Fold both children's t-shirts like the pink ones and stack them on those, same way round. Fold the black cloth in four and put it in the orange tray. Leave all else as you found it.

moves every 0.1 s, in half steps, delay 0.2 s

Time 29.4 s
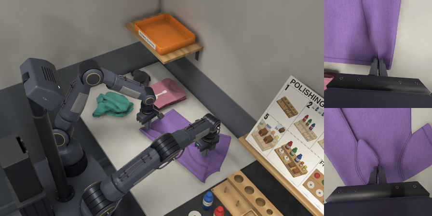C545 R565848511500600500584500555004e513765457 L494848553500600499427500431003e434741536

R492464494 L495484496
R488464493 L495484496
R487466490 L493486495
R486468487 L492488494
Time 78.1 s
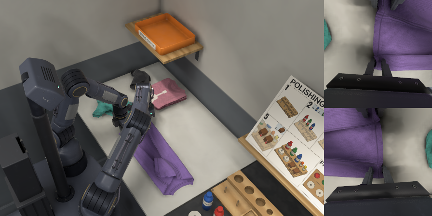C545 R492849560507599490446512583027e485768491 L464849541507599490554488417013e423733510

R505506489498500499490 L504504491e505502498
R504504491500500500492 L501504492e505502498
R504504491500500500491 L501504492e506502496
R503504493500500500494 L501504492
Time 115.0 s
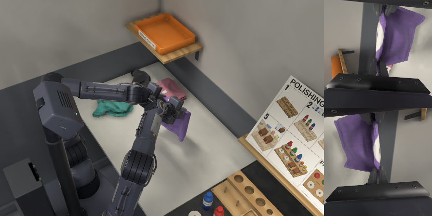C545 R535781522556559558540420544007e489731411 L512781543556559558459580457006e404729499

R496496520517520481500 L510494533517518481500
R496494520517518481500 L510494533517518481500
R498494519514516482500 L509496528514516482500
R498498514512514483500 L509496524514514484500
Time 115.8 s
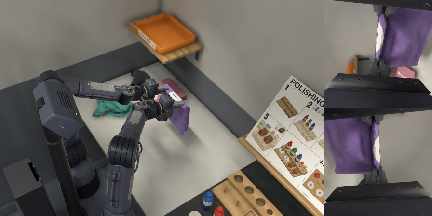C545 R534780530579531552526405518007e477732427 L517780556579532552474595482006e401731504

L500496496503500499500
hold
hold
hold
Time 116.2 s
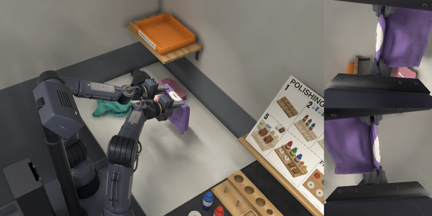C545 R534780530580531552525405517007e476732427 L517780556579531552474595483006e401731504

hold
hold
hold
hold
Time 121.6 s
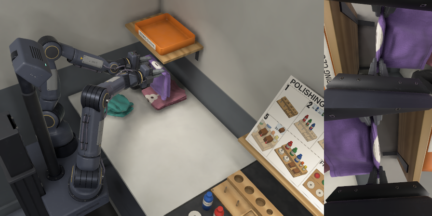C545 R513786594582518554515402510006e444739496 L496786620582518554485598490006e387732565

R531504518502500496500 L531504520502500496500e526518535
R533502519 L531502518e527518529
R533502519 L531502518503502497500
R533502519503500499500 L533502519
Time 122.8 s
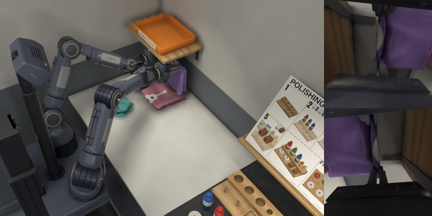C545 R535790608583513554511401507006e454751510 L518789634583513554489599493006e403744582

R531500518 L531498518
R531498520 L531498520e524526519
R530498517 L528498516503500499500e522526519
R518498510 L516498509e515516511
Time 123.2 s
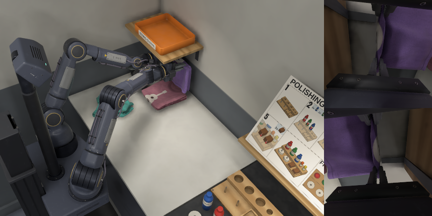C545 R542790612583513554511401507006e458757514 L525790638583513554489599493006e409747584

R506496501503500499500 L507496499e509506504
R497496497 Le504502502
hold
L499498497
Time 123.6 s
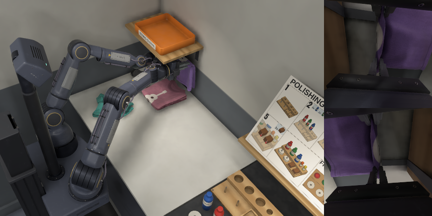C545 R546790615583513554511401507006e461760516 L529790641583512554490599494006e412750586

hold
hold
hold
hold
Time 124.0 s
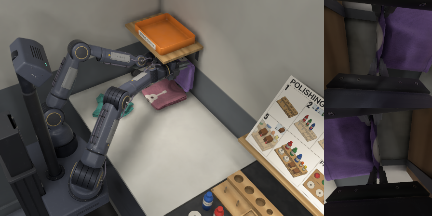C545 R546790615583512555511401506006e461760516 L529790641583512554490599494006e412750586

hold
hold
hold
hold
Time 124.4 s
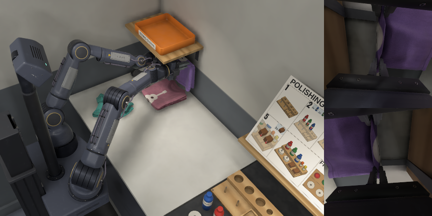C545 R546790615583512555511401506006e461760516 L529790641583512554490599494006e412750586

hold
hold
hold
hold
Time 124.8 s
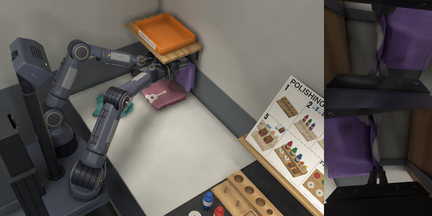C545 R546790615583512555511401506006e461760516 L529790641583512554490599494006e412750586

hold
hold
hold
hold
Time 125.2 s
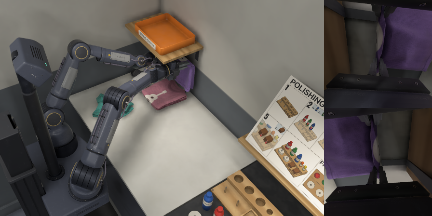C545 R546790615583512555511401506006e461760516 L529790641583512554490599494006e412750586

hold
hold
R497506497 L495506496
R494514493 L494514493
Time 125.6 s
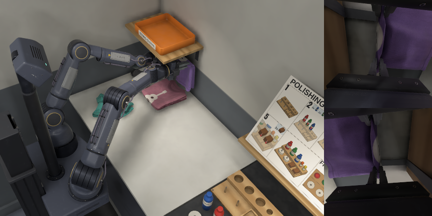C545 R546790615583512555511401506006e461760516 L529790641583512554490599494006e412750586

R491518492 L492518492
R489516491500500500500 L488516493500498500500
R487516490499500502500 L486516492499500502500
R488514488499500502500 L487512490499500502500
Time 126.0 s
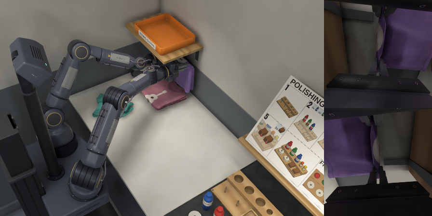C545 R545793614583512555511401506006e460760517 L528793640583512554490599494006e411751587

R486514487497500503500 L486514487498500504500
R482514486497500503500 L482512486498500504500
R479510484498500506500 L479512484498500506500
R477510483497500507500 L477510483495500507500
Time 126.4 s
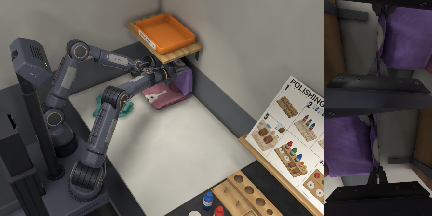C545 R542797612582515554513401509006e458758516 L525797638583515554487599492006e409750587

R478512481495500507500 L478510481495500507500
R478512481495500507500 L479514484495500507500
R477514483496500509500 L479514484496500509500
R479516484496500509500 L479514484496500509500
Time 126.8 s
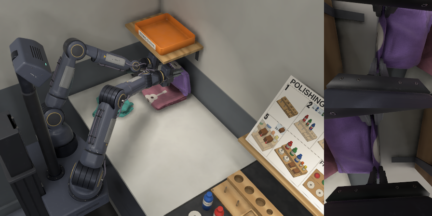C545 R538799610582520554516402511006e457755514 L520799635582520554483598489006e407748586

R479518482494500508500 L477518483495500507500
R479520484494500508500 L479518484495500507500
R479520484494500508500 L479520484494500508500
R479520484494500508500 L479520482496500509500
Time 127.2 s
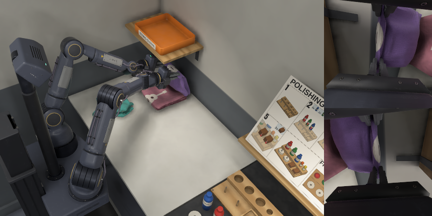C545 R533803607580527553522404515006e456752511 L516803633581527553478596485006e405745584

R479522482494500508500 L477522483495500511500
R479522484494502508500 L479522484493500510500
R479524484494502508500 L479524484493500510500
R479524484495500511500 L479524484494500508500
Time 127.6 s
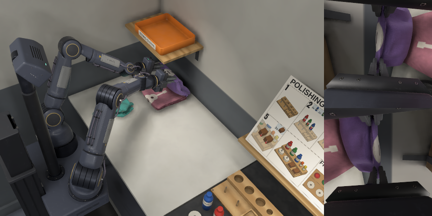C545 R528808604578534552528406519006e455751509 L511808630579534552471594482006e403743582

R486516487 L486514487
L495504496499500502500
hold
hold
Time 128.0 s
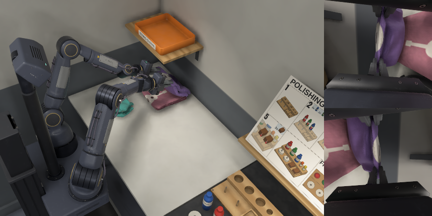C545 R525812601576541551534409522006e455749508 L508812627577540550467592478006e402742580

hold
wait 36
R489504491497500503500 L489504491498500506500
R480512485494500508500 L479512484496500509500
R476514481493500510500 L476514481494500508500
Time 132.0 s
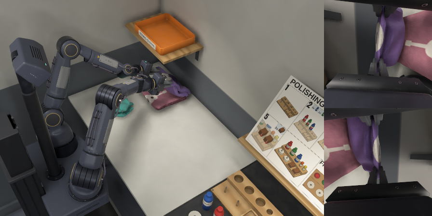C545 R525813601576541551534409522006e455749508 L508813627577540550466591478006e402742580

R478516481494500508500 L477516483494500508500
R477516483494500508500 L476516485494500508500
R479516484496500509500 L479514484494500508500
R479516484496500509500 L479518484494500508500
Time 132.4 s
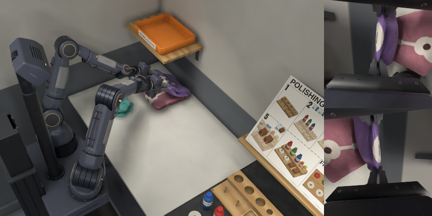C545 R520816598574547549539412526006e455748506 L503816624574547548461588474006e400740577

R480516485494500508500 L480518485496500509500
R482518486495500507500 L481518488496500509500e507494483
R484520487495500507500 L484518487497500507500e506496485
R484520487497500507500 L483520488495500507500e506498492
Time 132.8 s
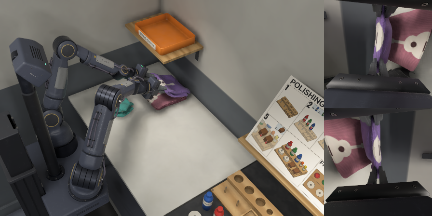C545 R516819596570553547544415529006e455746504 L499820621571553547456585471006e400738575

R486520487497502507500 L483520488495500507500e505500493
R485520489496500505500 L483520488498500506500e504500495
R485520489496500505500 L485520489498500506500
R487520490498500506500 L487520490496500505500
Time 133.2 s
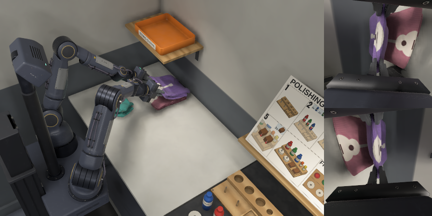C545 R513824593568558545548418531006e455746504 L496824619568558545452582468006e400738573

R488522488498500506500 L487522490496500505500
R487524490496500505500 L486524492498500506500
R489522491496500505500 L489524491498500506500
R491524492498500506500 L491526492498500506500
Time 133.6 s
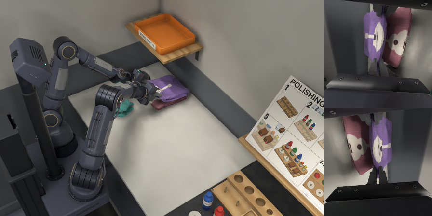C545 R510829591566561544551421534006e455747504 L493829617566561543449579466006e400738573

R491522492498500504500 L491522492498500504500
R493514495 L493514495
R497504497499500502500 L497504497499500502500
R499498497
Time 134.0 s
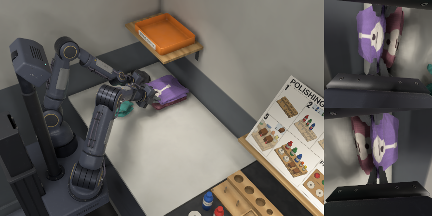C545 R508834590564564542553423535006e455747505 L491834616564564542447577465006e402739574

hold
hold
hold
hold
hold
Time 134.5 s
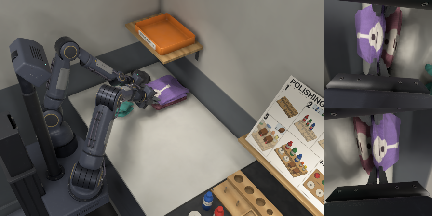C545 R507835590564565542554424536006e456748505 L491835616564564542446577465006e402739574

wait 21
R497502497 L495502496
R495504496 L493504495
R494506493 L493506495
R492506492 L493506497
R492506492 L492506494
R494506493 L492506494
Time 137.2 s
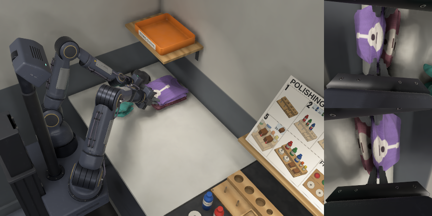C545 R507836589564565542554424535006e455748506 L490835615564564542446577465006e402739575

hold
hold
R499500497
hold
